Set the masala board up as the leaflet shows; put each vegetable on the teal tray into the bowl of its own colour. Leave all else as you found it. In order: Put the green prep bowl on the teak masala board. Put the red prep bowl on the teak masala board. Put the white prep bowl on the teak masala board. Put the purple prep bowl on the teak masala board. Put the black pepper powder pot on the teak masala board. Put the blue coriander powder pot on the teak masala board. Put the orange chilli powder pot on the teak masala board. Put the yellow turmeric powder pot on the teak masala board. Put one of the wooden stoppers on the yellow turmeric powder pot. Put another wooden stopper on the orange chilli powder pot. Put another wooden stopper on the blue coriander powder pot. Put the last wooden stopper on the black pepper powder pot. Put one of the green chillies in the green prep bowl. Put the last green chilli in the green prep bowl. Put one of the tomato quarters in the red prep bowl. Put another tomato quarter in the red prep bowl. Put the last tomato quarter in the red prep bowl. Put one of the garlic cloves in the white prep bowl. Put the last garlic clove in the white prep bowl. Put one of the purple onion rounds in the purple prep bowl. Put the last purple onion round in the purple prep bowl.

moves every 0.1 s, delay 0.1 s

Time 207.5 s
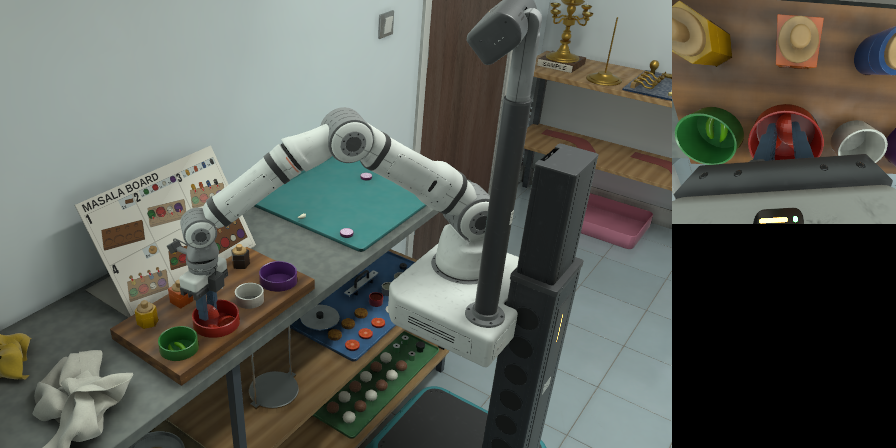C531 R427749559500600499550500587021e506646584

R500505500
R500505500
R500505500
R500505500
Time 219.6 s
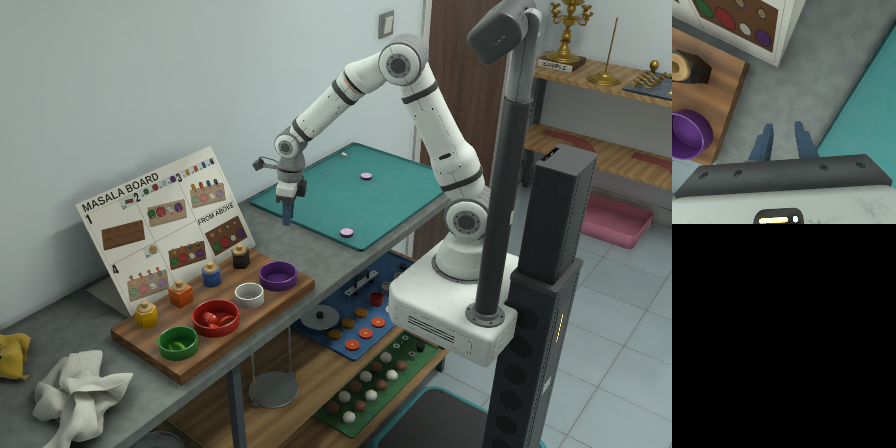C531 R470738651493600501518501598030e538617623

R518502569502513502500
R518502569502513503500
R518502568502513503500
R518502569502513502500
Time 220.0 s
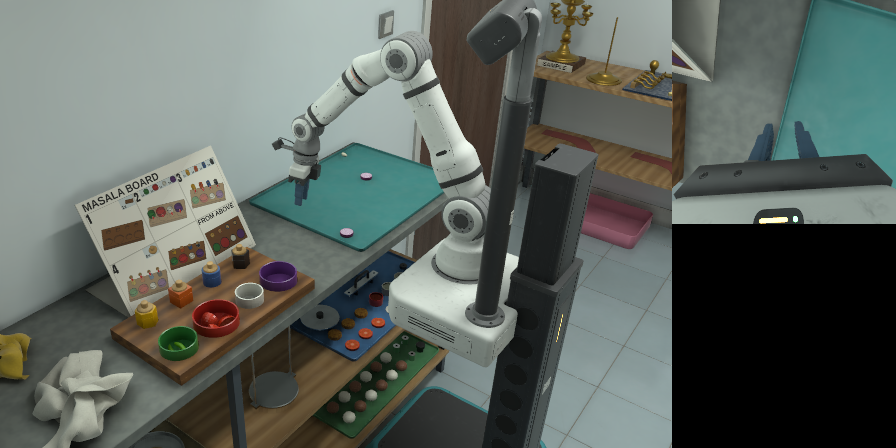C531 R477739679489599503536501593030e541619635

R518501569502513502500
R518502569502513502500
R518502569502513502500
R518502569502513502500
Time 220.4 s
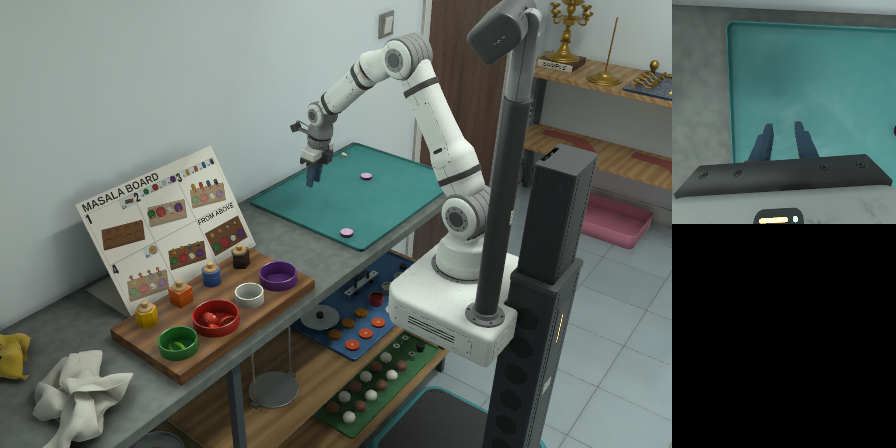C531 R485739708487599507553501585030e543623648

R518502569502512502500
R518502569502512502500
R518502569503511502500
R519502569503511501500
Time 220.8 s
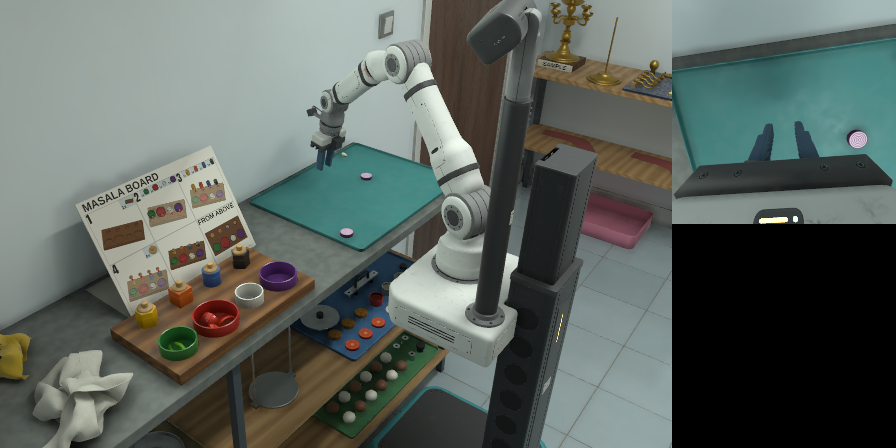C531 R493740737486598512567501574030e545631663

R519501569502511501500
R518503569502510501500
R518504568502509501500
R518507567502508501500
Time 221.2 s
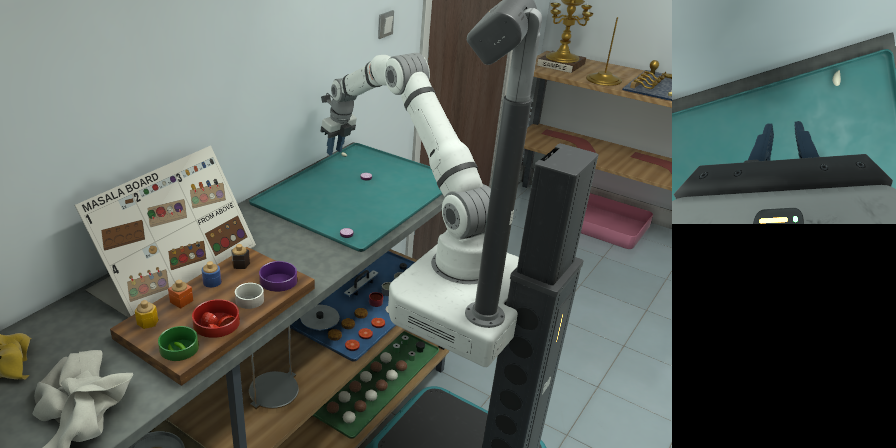C531 R501741766487598516577500563030e547644678

R517510564502507501500
R514516552502505501500
R510518537502503501500
R505515520
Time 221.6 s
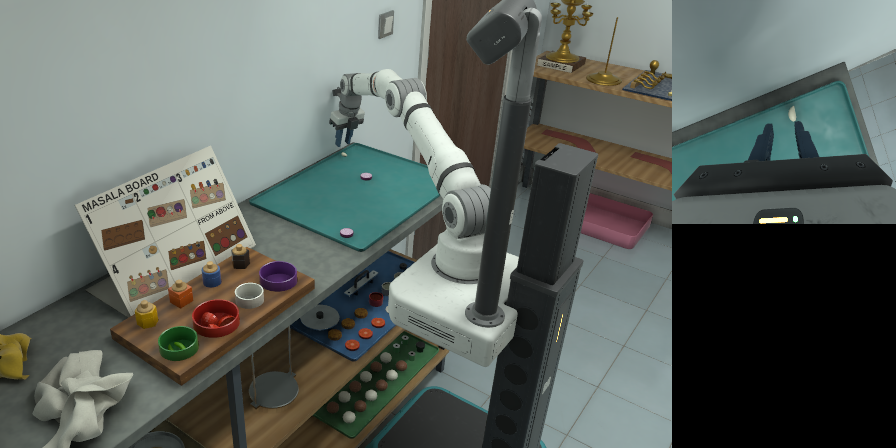C531 R508746790487597519583500556030e549666693

R501511507
R499506501
hold
hold
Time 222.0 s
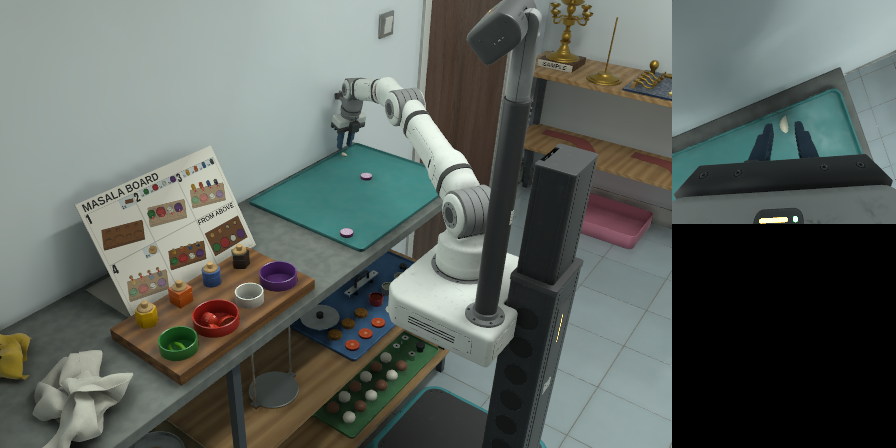C531 R509750794487597520583500556030e549674697

hold
hold
R500506500500498500500
R499513500500497499500
R499516500
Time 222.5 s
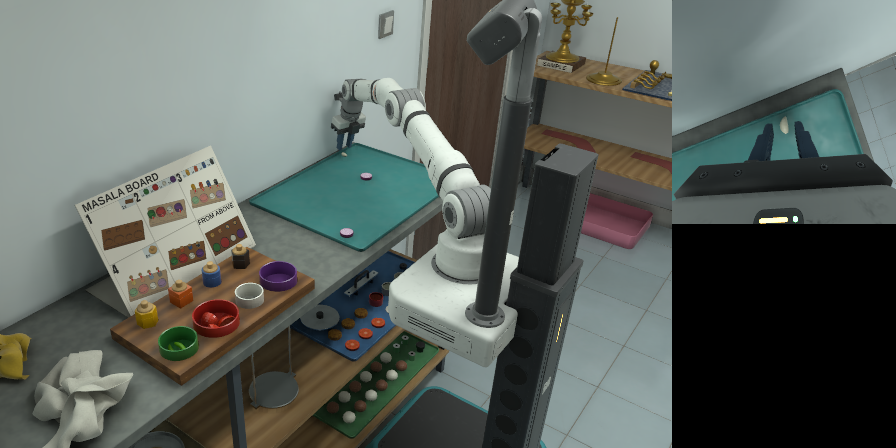C531 R509752794486597520582500557030e549674697

R499515500500499500497
R500512500500500500496
R501508500500500500500
R500503500
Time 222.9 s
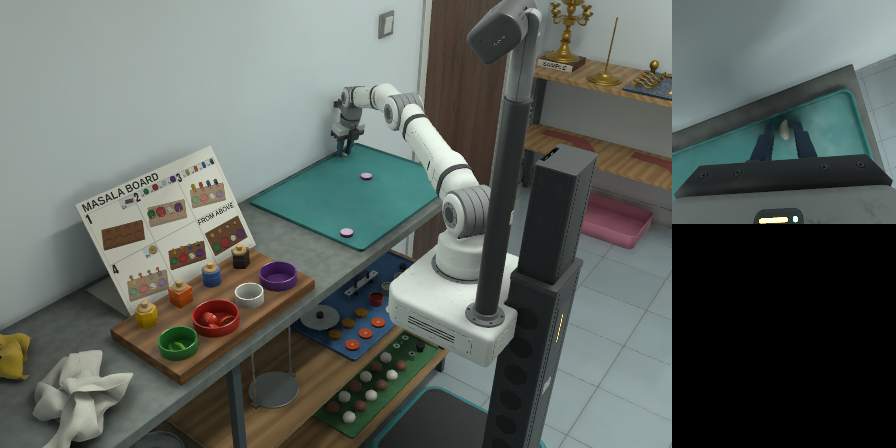C531 R509758794487597519582499558026e549678698

R500501500500500500497
R500500500
R500500499500500500497
hold
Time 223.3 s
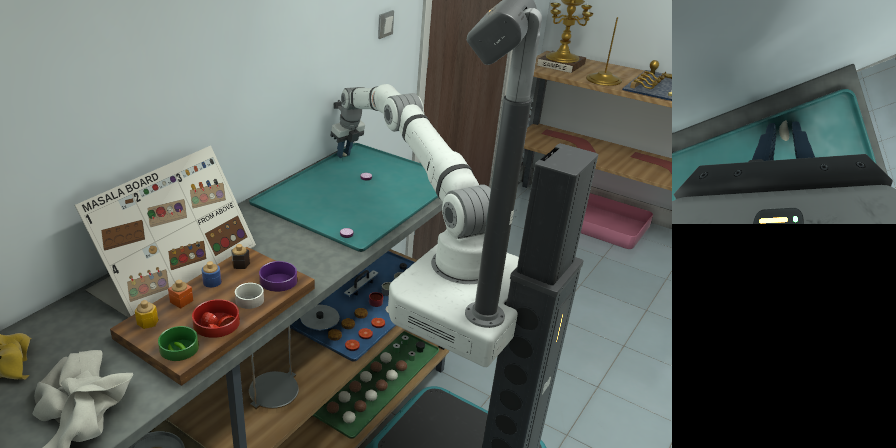C531 R509758794487597519581499558020e549678698

R500499500500500500497
hold
R500500500500500500497
hold
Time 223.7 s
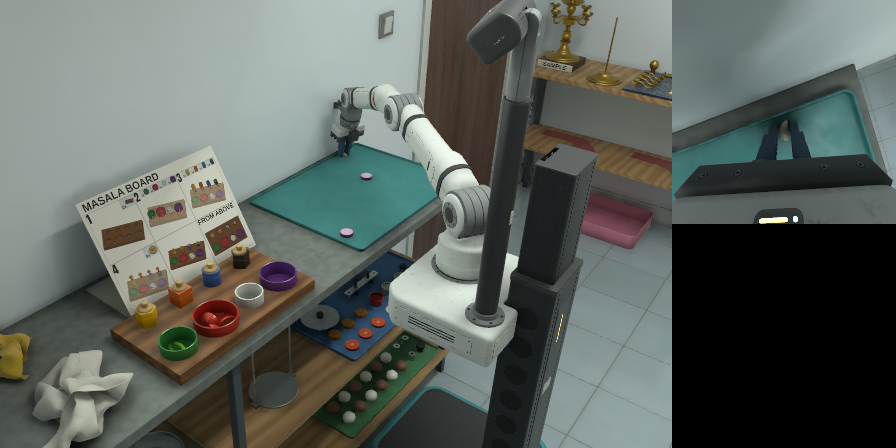C531 R509758794487597519581499558014e548678698

R500500500500500500497
hold
hold
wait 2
R501495500
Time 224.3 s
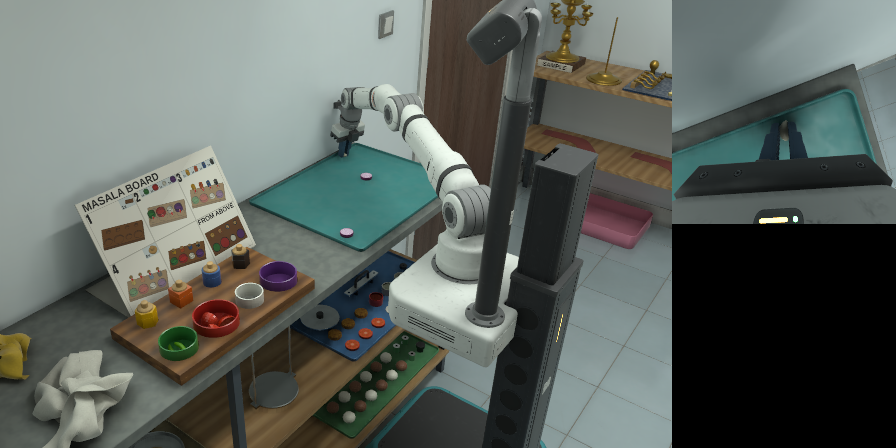C531 R509758794487597519581499558012e548678698

R500489498
R498483491
R495481481
R490481464
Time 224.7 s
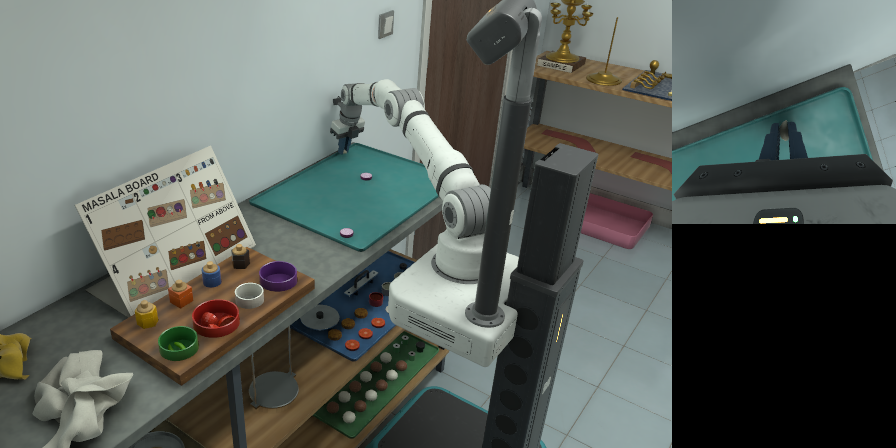C531 R508753791487597519581499558012e549674697

R486483449499499500500
R484487439
R483491436498500499500
R482494435498500499500
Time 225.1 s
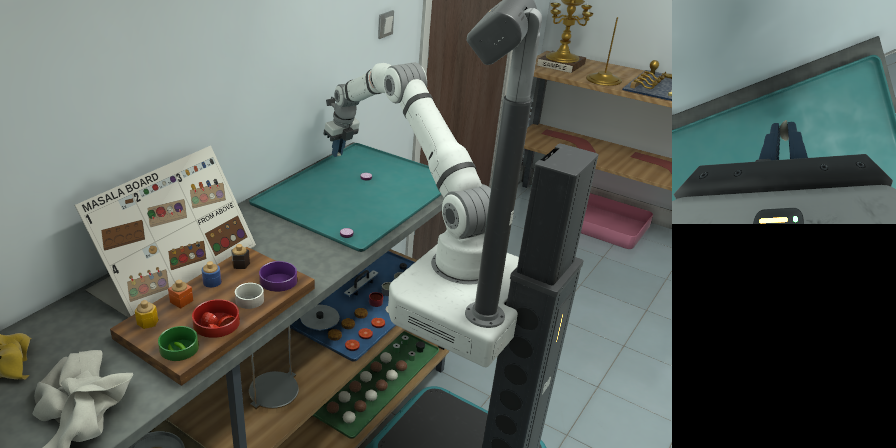C531 R502747769487597519581500559012e547652685

R482495434498499499500
R482496434498499499500
R482496434498499499500
R482497434498499499500
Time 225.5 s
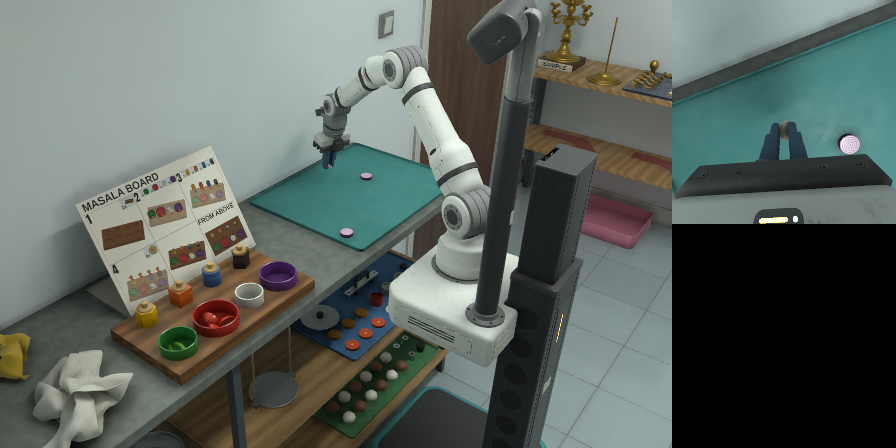C531 R494745742488598517580500559012e544636669

R482497434498499499500
R482496435498499499500
R482496435498499498500
R482496434
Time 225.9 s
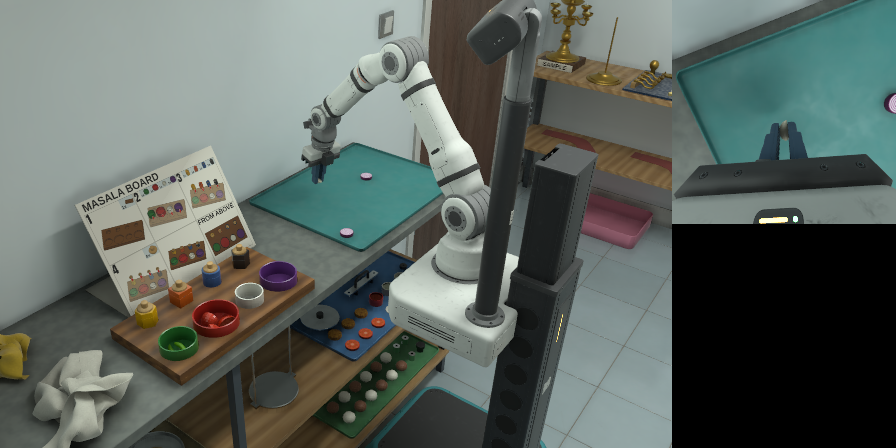C531 R486744714489598515580500561012e542627654

R482496434498499499500
R482496435497499499500
R482496435
R482497435498499499500
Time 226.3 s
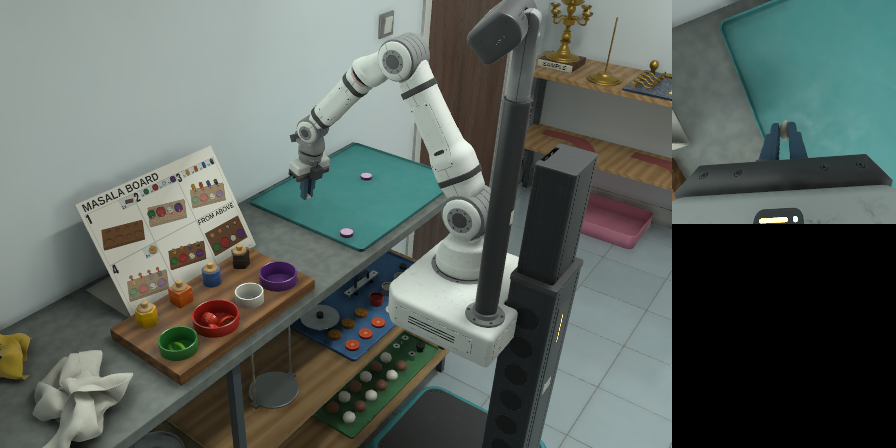C531 R479742686491599513579500561012e540621640

R482496434498499499500
R481496434498499499500
R481496434498499499500
R482496434497499499500
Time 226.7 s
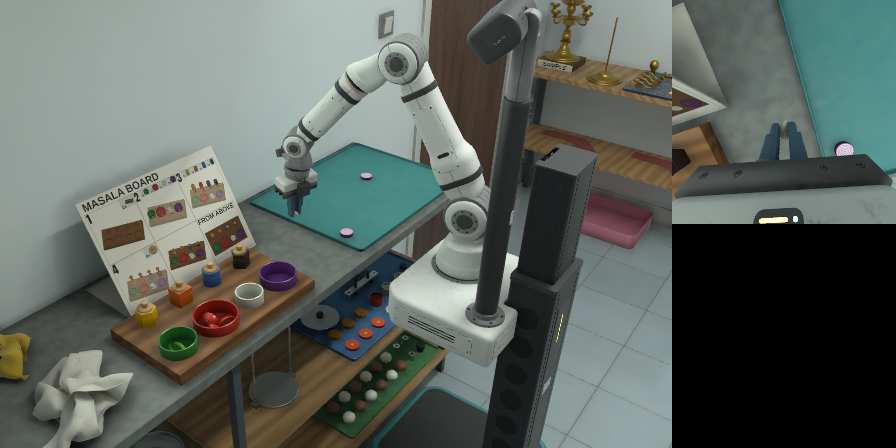C531 R471740658492599511578499562012e538618627

R481496435
R481496435498500499500
R481497434498499499500
R481497434498499499500
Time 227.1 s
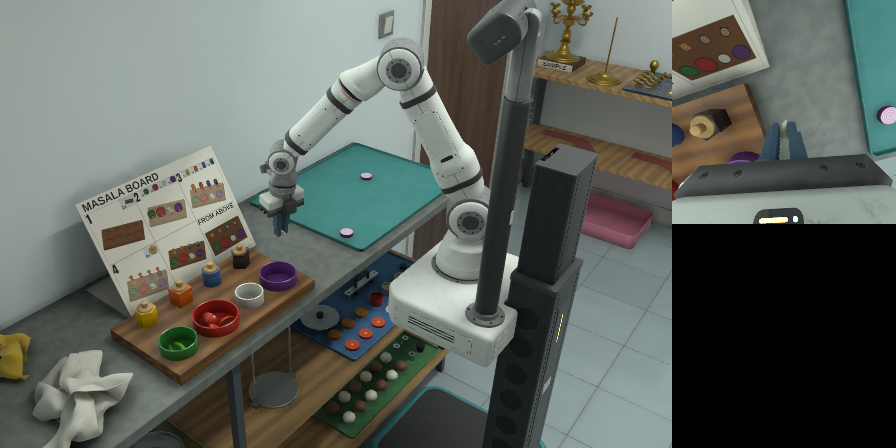C531 R464739630494599509578499563012e536617616

R481496434498499499500
R481497434
R481500434498500499500
R481503435
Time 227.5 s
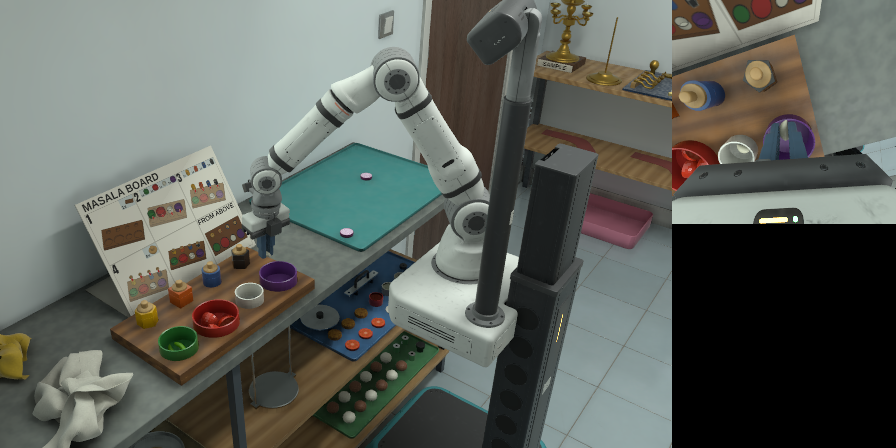C531 R456738602495600507577499564012e532619605

R482508440498499500500
R486515455
R491521472499500500500
R495524488
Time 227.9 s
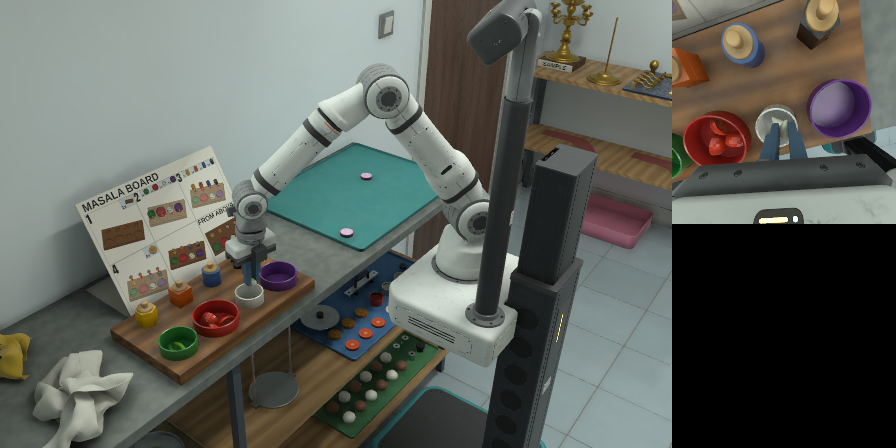C531 R450742580495600506577500564012e525625594

R498522496
R500513500
hold
hold
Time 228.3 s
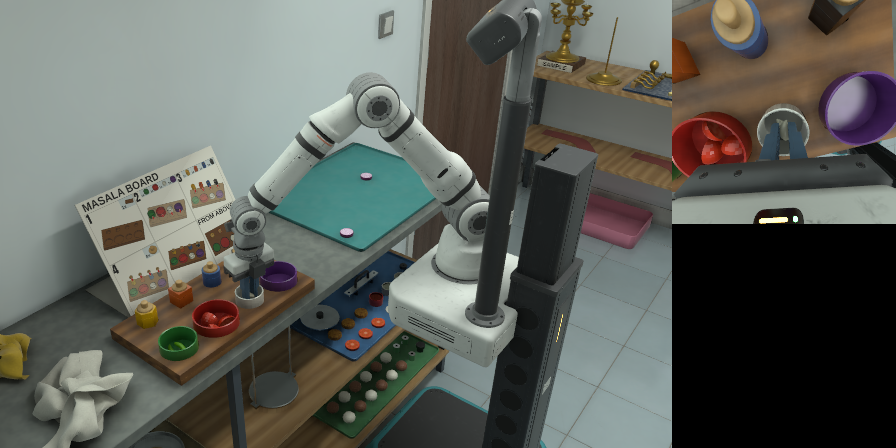C531 R449750578495600506577500564012e520629592

R500500500
R500502500
R500504500
R500505500
R500504500
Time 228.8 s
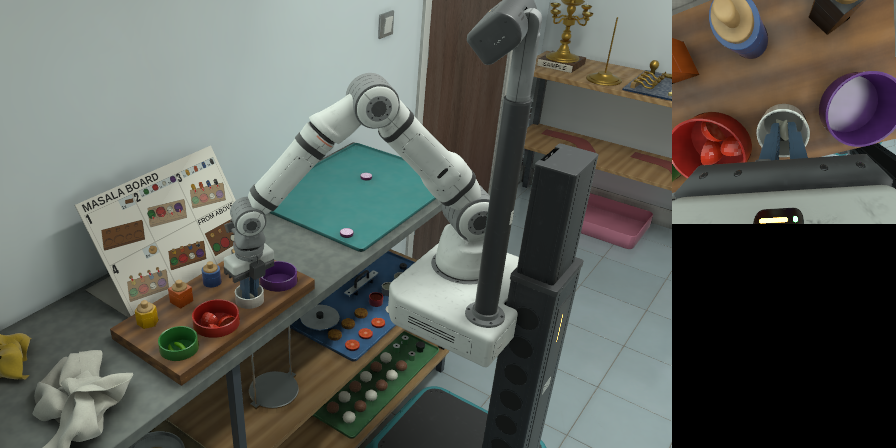C531 R449750578495600505577500564012e519629592

R500504500
R500505500
R500506500
R500499500
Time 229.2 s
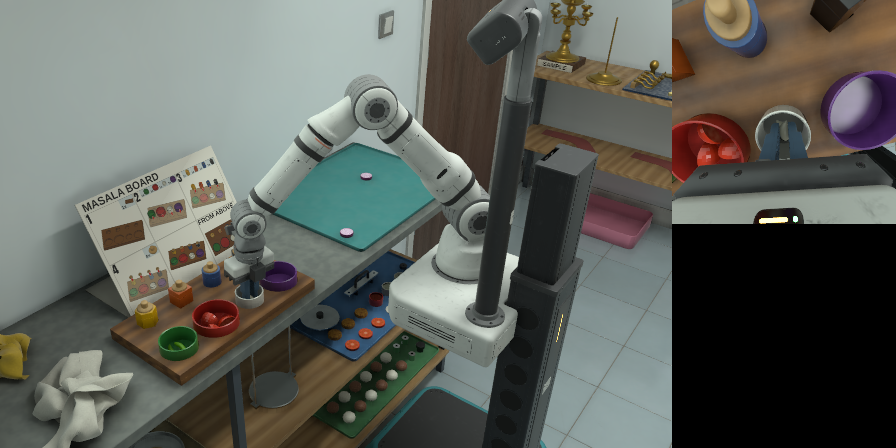C531 R449752578495600505577500564012e518630592

hold
hold
hold
hold
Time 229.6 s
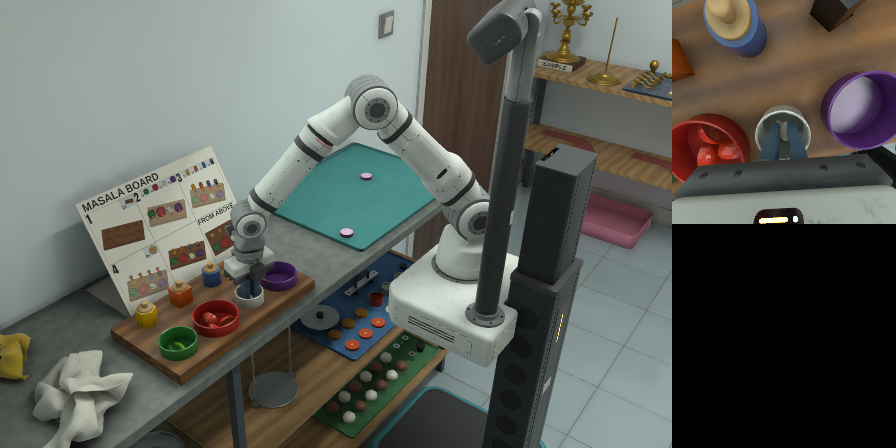C531 R449752578495600505577500564012e519630592

hold
R500500500500500500507
hold
hold
hold
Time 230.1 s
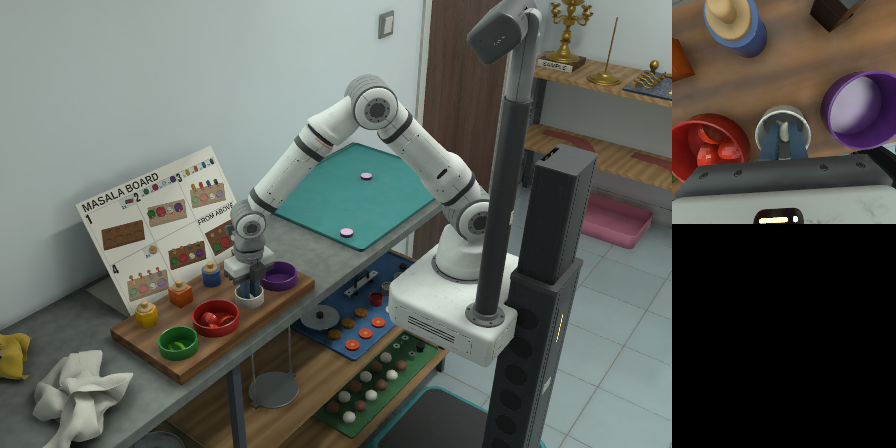C531 R449752578495600505577500564017e519630592

hold
hold
hold
hold
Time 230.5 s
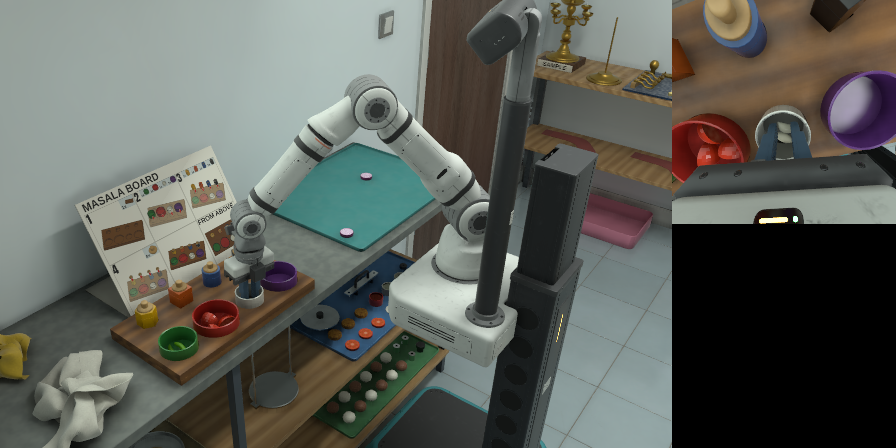C531 R449752578495600505577500564019e519630592

R500494500
R500487500
R500480500
R501477502500500500536
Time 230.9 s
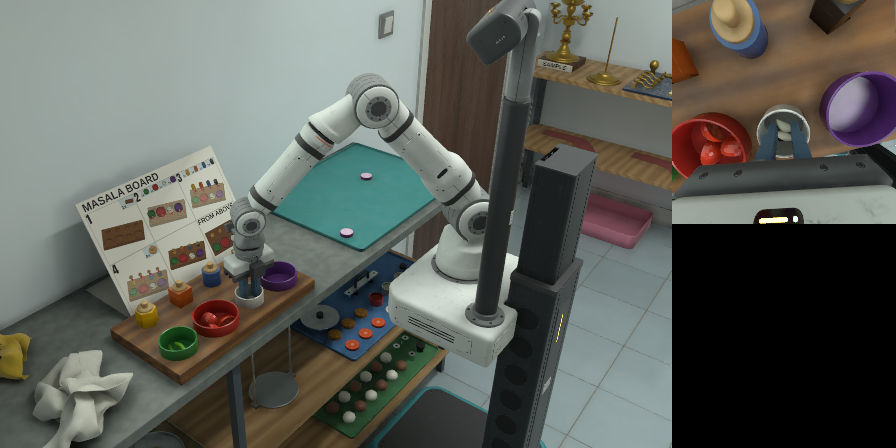C531 R449749578495600505577500564019e520629592

R506477509500501500500
R515480520500502499500
R524485534499505499500
R532491546499507499500
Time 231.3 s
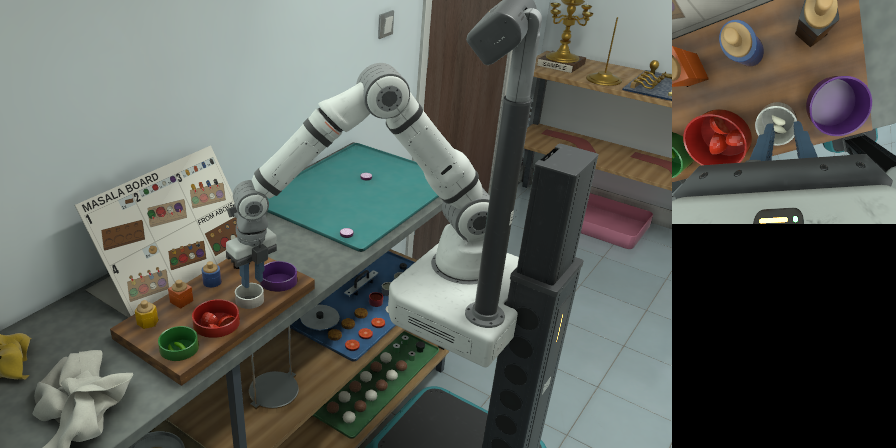C531 R452740582496600505578500563032e526624595

R536496551499508499500
R537499552499509499500
R536502552499510499500
R537503553500511499500
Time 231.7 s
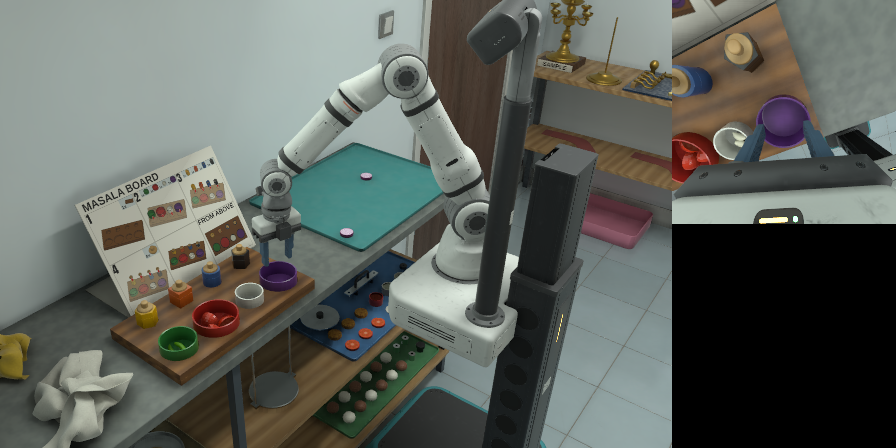C531 R466738603497600504584501554055e537616605

R537504553500511499500
R537503552499511499500
R537504552499511499500
R536504553499511499500
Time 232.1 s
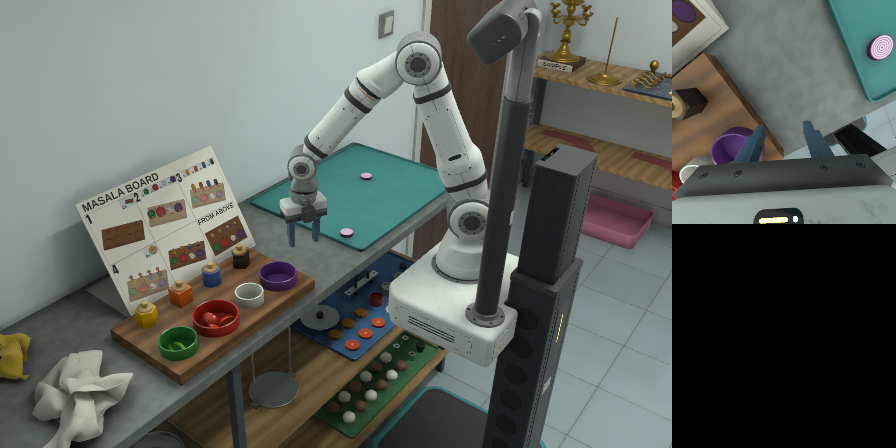C531 R482739625498600502592501539055e546612614

R536505553499510499500
R536507552500509499500
R535510550500508499500
R533512547500507499500
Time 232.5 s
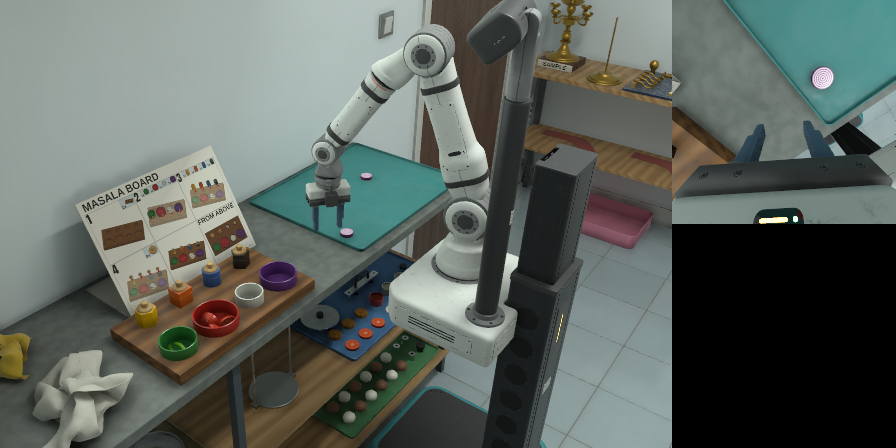C531 R498741647499600500597501525055e552611622

R525516537500505499500
R517518526
R508515513501501500500
R503510505
